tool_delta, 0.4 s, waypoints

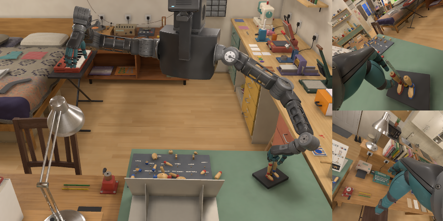R -421 576 1405, 0 100 0, -29 0 -96, 96, tips 15 -12 123, 21 106 124, 4 106 125, -13 107 122. L 552 1051 1217, -7 99 12, 93 10 -35, 18, tips 15 -24 125, 15 -70 125, 7 -44 74, -10 -40 66. Base. Camera 1186, 0 52 85, 100 0 0

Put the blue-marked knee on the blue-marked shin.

R500500500t500500500 L448345507501494450501t500501500i500499500m500500500r500500500 B500500500
